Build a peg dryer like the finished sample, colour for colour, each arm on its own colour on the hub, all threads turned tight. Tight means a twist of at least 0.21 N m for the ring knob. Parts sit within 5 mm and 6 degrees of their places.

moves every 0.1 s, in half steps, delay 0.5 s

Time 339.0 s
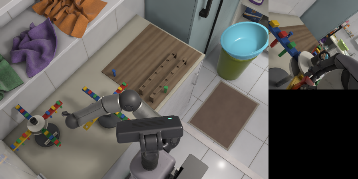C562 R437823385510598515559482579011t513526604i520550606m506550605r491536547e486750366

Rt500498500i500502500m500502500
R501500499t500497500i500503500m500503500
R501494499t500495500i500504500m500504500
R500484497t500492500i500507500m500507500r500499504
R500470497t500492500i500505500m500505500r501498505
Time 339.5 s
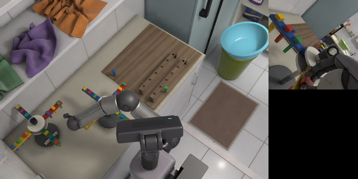C562 R437828385510598515559482579013t513525605i520551606m505551606r491536547e484752367

R500460497t500498500r501498506
R501466499t500501500r500499505
Rt500503500r500500504
R500490500t500502500
hold
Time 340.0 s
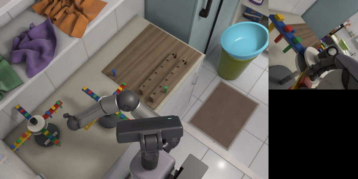C562 R437826385510598515559482579027t513518604i520558606m505558606r491535550e484751366

hold
hold
R500462497
R501426501500502500500
R505390524499506501500e541472497
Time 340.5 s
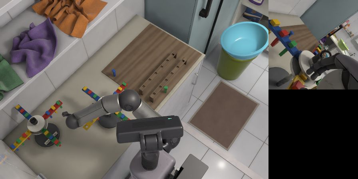C562 R437822385510598515559482579026t513520604i520559606m505559606r492534555e486750366

R512384555496508504500e547474511
R521432598493512505500
R529498633493512505500
R533554659493512505500
R534586667493512505500
R535596668495512506500
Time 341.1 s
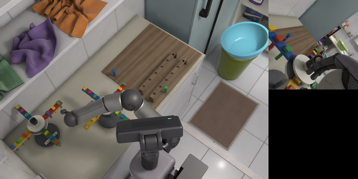C562 R438812386510598515560483578026t513520604i520559606m505559606r492534555e491746366

R537600667495514506500
R538600668495514506500
R537602670495514506500
R537602670495512506500
R537602667496512507500
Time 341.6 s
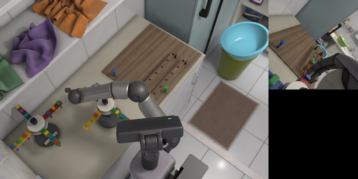C562 R443814413507599508566489574026t513520604i520559606m505559606r492534555e495751381

R536596658496512507500
R533590644497510506500
R527578615497508506500
R517566581499506504500
R510544548
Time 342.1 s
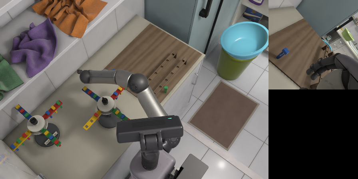C562 R449833445504600503573495568026t513520604i520559606m505559606r492534555e494768397

hold
hold
hold
hold
hold
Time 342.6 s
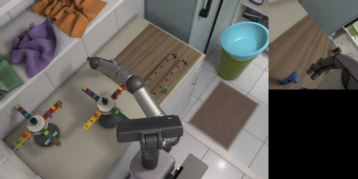C562 R455849469501600500578500563026t513520604i520559606m505559606r492534555e490788404

hold
hold
hold
R500496494
hold
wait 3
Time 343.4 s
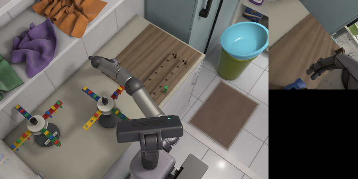C562 R455851471500600500578500563026t513520604i520559606m505559606r492534555e489790404

R499510499
R499520499
R499530499
R500528497t500504500i500494500m500495500
R500522497t500505500i500493500m500494500
Ri500493500m500494500
R500506497t500504500i500493499m500494499
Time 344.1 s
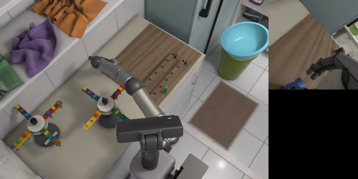C562 R455852471500600500578500563026t513520604i520559606m505559606r492534555e489791404

Rt500504500i500493499m500494499
Rt500499500i499498500m500494500
Rt500505498i499498499m500499499
Rt501512496i499496498m500498498r500500498
Rt501517495i499494498m499496497
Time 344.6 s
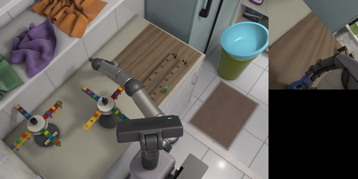C562 R455857471500600500578500563015t513524604i520552606m505553606r492534555e489794404

R500492497r500500497
R500462497t501514496m499494497
R500422497501498501500t501513496i498492497r500500498
R500374494501496501500r500500498
R497342486500494500500e519412482
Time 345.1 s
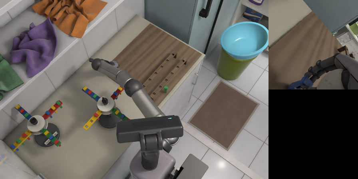C562 R455857471500600500578500563012t513525604i520549605m506550605r492534554e489794404

R483332457500492500500m500494498r500500498e516398471
R464342421500490500500
R446372382500490500500r500500498
R432402353500490500500
R425426336500490500500
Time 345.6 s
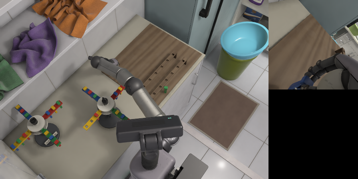C562 R454845471500600501577500564011t513526604i520550605m505550605r492534551e491785403

R424438326499490499500r500501499
R428444322499490499500
R437446317499492499500e481444423
R450448312500492500500
R461450309500492500500r500501499
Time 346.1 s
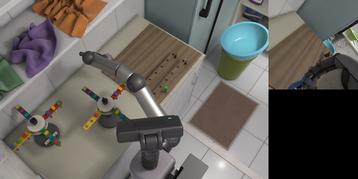C562 R446820453499600501573500569011t513526604i520550605m505550605r492534549e492766394

R471450307500490500500
R475452306500490500500
R478454306499490499500
R480466310499490499500
R483502335499492499500e480486424
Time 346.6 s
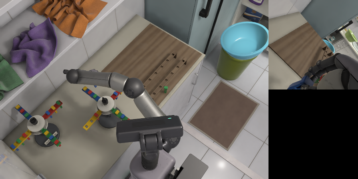C562 R433809419500600501568500573011t513526604i520550605m505550605r492535548e489754380

R486542368500492500500
R491570415
R495576455
R499558483
hold
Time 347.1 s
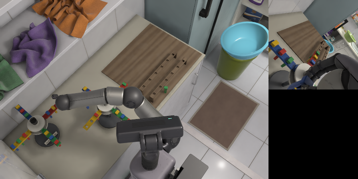C562 R428801383500600501563499577011t513526604i520550605m505550605r492536547e488748364

hold
hold
hold
hold
hold
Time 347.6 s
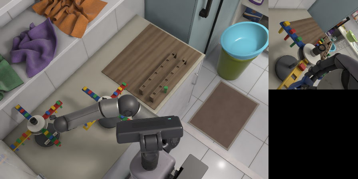C562 R427812369500600501561499579011t513526604i520550605m505550605r492536547e484749360

hold
R499500501
hold
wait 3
R500500500500504500500
R499500501501508499500
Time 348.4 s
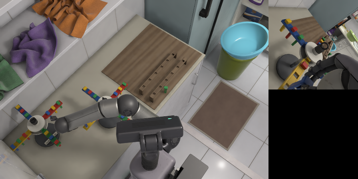C562 R426813369500600501561499579011t513526604i520550605m505550605r492536547e484750361

R499502501
R499506499
R499510499500502500500
R500514497
hold
hold
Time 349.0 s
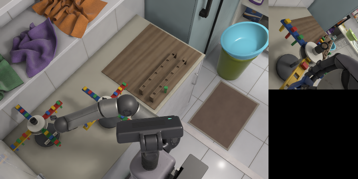C562 R426813370500600501563499577011t513526604i520550605m505550605r492536547e483750361

R501502499
hold
hold
hold
R500514500
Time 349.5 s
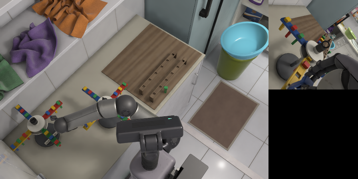C562 R426815370500600501564499577011t513526604i520550605m505550605r492536547e482751361

R500532500
R500546500
R499550499
R500546500
R500542500
R501532499
R501526499t500509497i499494498m500495498
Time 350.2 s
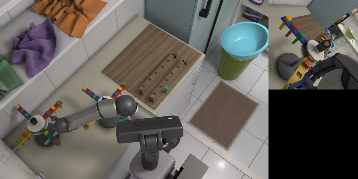C562 R426818370500600501564499577011t513526604i520550605m505550605r492536547e481752361

R500516497t500503499i500498499m500498499
Rt500499500i500501500m500501500
Rt500498500i500503500m500502500
R501498499t500497500i500504500m500504500
R501492499t500496500i500504500m500504500
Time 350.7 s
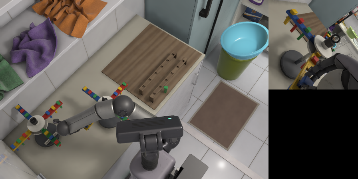C562 R426827370500600501564499577011t512526604i520550605m505550605r492536547e479754362

R501482499i500507500m500506500r500499504
R500470500i500505500r500498505
R500460500r500498506e511486491
R501466499r500499505
R501478499
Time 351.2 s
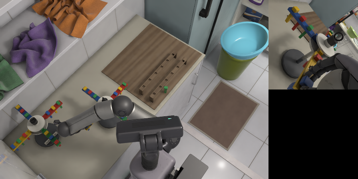C562 R426828370500600501564499577018t512523604i520553605m505553605r492536547e479755362

Rr500500502
hold
hold
hold
R501464499500502500500t501499500i500501500m500501500
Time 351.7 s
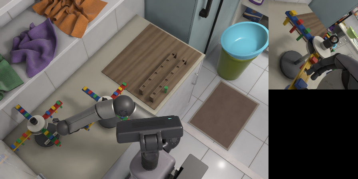C562 R426823370500600501564499577026t512520604i520558605m505558605r492534554e480753361

R507434504500504500500
R545426528499514501500
R589446554499524501500
R626486578497534503500e599452555
R645520593497538503500e607460564
R654544596497540503500e609472565
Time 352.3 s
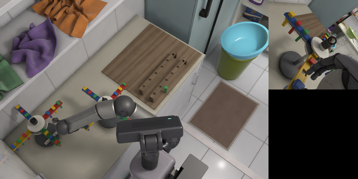C562 R426820370500600501564499577027t512520604i520559605m505559605r492534555e481752361

R655554597497540503500e607484566
R658558597497540503500e609492565
R658560597497540503500e609502562
R657560596499540501500e608508556
R657560596499540501500e607516552
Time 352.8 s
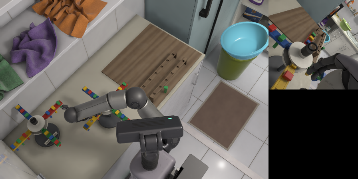C562 R444814382499600500577501564028t513519604i520559605m505559605r492534555e499743371

R657560596499540501500e607522547
R657560596499540501500e604526541
R657560596499540501500e601532536
R655560597500540503500e587530526
R655560597500540503500e561520513
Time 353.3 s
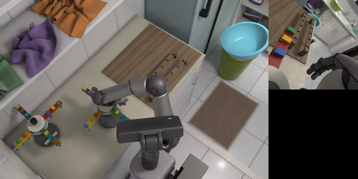C562 R474825401496600499591504541028t513519604i520559605m505559605r492534555e520743383

R655558597500538503500e530510506
R648554593501536501500e496502504
R635550586501534501500e474504511
R609544571503528500500e462508517
R581540553504520498500e461512521
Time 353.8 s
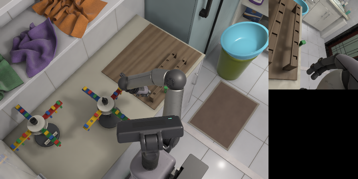C562 R504837420493600499599507516028t513519604i520559605m505559605r492534555e539749389

R548526533504512498500e471510517
Re482506511
hold
hold
hold
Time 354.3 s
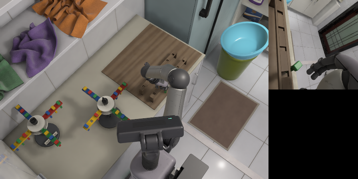C562 R530848436491600499599509493028t513519604i520559605m505559605r492534555e536750391

hold
hold
hold
hold
R497498497
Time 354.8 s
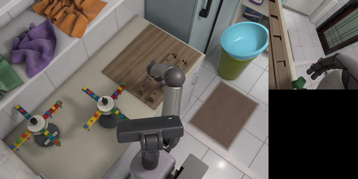C562 R534851439491600501599509489028t513519604i520559605m505559605r492534555e534751393

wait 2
R500512497
R500524497500502500500
R501532499
R501530499t500504500i500496500m500496500
R500522497i500495500m500495500
R500514497t500504500i500495500m500495500
Rt500504500i500495500m500495500
Rt500499500i500498500m500499500
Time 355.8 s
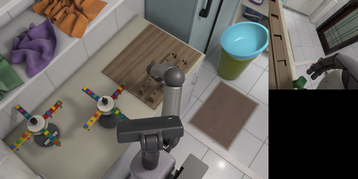C562 R534853439491600501599509489028t513519604i520559605m505559605r492534555e533752394

Rt500505499i500498499m500498499
Rt501511497i499496498m500496498r500500498
Rt501515496i499494498m500494497
Rr500500497
R500496497m500494498
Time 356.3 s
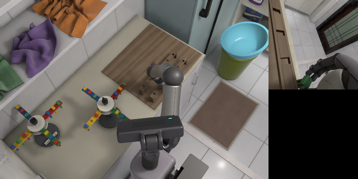C562 R534857439491600501599509488020t513522604i520554606m505554606r492534555e533754396

R500468497500498500500i499493498r500500498e498482482
R499430499500492500500r500500498e485460457
R497382500500472500500r500500498e471430419
R489348500500450500500e457418390
R459340503500432500500r500500498e460424381
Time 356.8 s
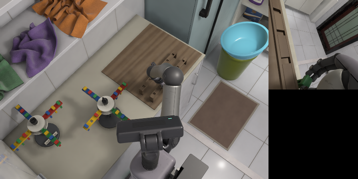C562 R534857439491600501599509488018t513523604i520554605m505554605r492534553e533754396

R422350507500424500500e466442392
R379386511500420500500e469464425
R346422516499418499500r500501499e467482459
R324450517499418499500
R315464517500418500500
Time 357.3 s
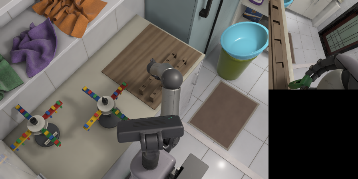C562 R533840440491600500599509504018t513524604i520553605m505554605r492534550e528742381

R312468518501418501500
R311472516501418501500r500501499
R311472516501418501500
R311472511501418501500
R317470489501418501500
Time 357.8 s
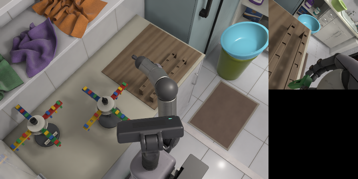C562 R509821442493600495584509554018t513524604i520553605m505554605r492535548e521738372

R327468458500418503500e468514511
R356466411500418503500e489494485
R386466370500418503500e513480463
R413466341501418501500e535470453
R431466327501418501500e545472454
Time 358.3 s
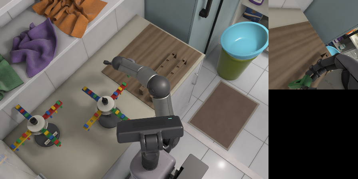C562 R473816445497600492544508590018t513524604i520553605m505554605r492536547e514742378

R439468321500418500500e547476461
R440470320500416500500e546490491
R440472317500416500500e542506528
R442474321499418501500e528524558
R448492338499424501500e507536575
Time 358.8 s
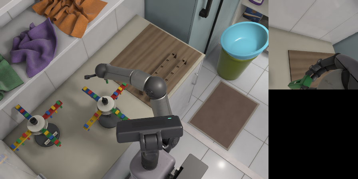C562 R448810426501600492491508599018t513524604i520553605m505554605r492536547e515739373

R455514363499432501500e486542577
R469540406499452501500e477536560
R482554446499472501500
R492546476
R498528490
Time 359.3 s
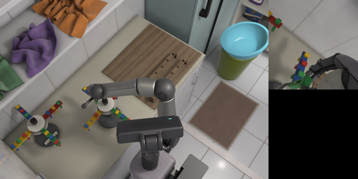C562 R436805392505600494440508579018t513524604i520553605m505554605r492536547e522740376

hold
hold
hold
hold
R499500499501502501500
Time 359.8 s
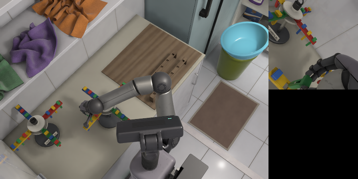C562 R432812377506600495421508561018t513524604i520553605m505554605r492536547e518744384

R500502500504506501500e497502503
R500504497
R500508497e496510513
R500512497e495510512
R500514500t502513496i499494498m499493497r500501500
R499512499
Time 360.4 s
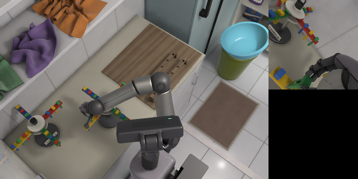C562 R432813377506600495421507561018t513524604i520553605m505554605r492536547e518744384

hold
R500502497
hold
hold
hold
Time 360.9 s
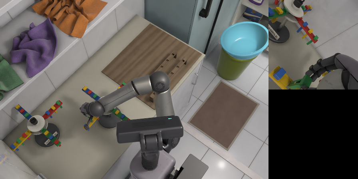C562 R432815377505600497423506563017t513524604i520554605m505554605r492536547e517746385

hold
R499516499
R499532499
R500546497
R500550497
R500548497
R500542497
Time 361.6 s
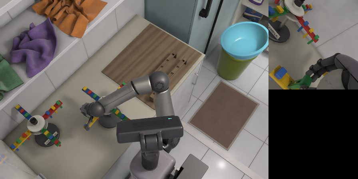C562 R432815377505600497423506563017t514524604i520554605m505554605r492536547e517746386

R499532499
R500526500t500510498i500495499m500495499
R500516500t500503500i500498500m500498500
Rt500499500i500501500m500501500
Rt500498500i500502500m500502500
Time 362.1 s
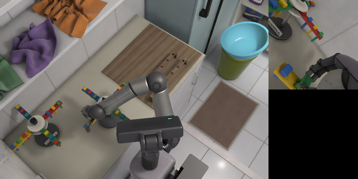C562 R432824377505600497423506563017t514524604i520554605m505554605r492536547e513747386

R500498497t500497499i500504499m500503499
R500492497i500503500
R500482497t500499500m500503500r500500501
R499470499i500502500r500499504
R499460499t500499500r500499504
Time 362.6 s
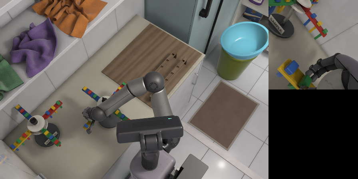C562 R432828377505600497423506563020t513522604i520555605m505555605r492536547e511748386

R500466497t500499500i500501500m501501500r500499504
Rr500499504
Rr500499504
Rr500499503
hold
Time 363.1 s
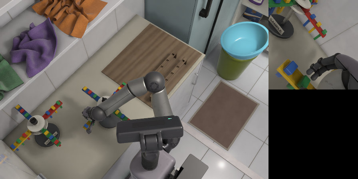C562 R432825377505600497423506563026t513520604i520559605m505558605r492536549e513747386

hold
R497460500501500501500t500491500i500509500m500509500
R493418502502500504500t500482500i500518500m500518500
R486370503503500506500t500480500i500520500m500520500
R482344505505500507500t500486500
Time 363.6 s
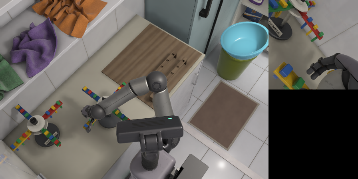C562 R432822377505600497423506563028t513519604i520559605m506559605r492534555e514747386

R480344504505500507500e518496498
R483364504503500506500
R489408500502500504500
R493448502
hold
R499492499
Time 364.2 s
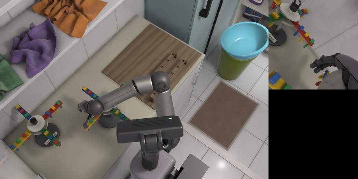C562 R430803378502600499423503563068t513499604i520580605m506580605r492534555e519745385

hold
hold
hold
hold
hold
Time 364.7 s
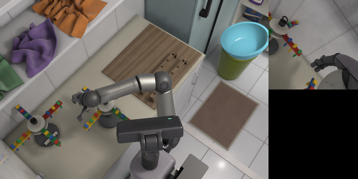C562 R428788379500600499423500563070t513498604i520581605m506581605r492534555e519745385

R500500497
hold
hold
hold
hold
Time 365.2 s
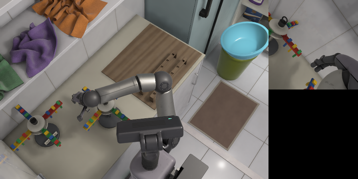C562 R428788379500600500423500563070t513498604i520581605m506581605r492534555e519745385

hold
hold
hold
hold
hold
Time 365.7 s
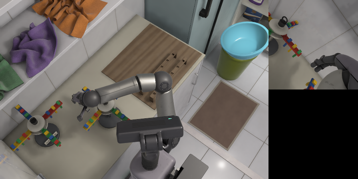C562 R428789379500600500423500563070t513498604i520581605m506581605r492534555e519745385

done
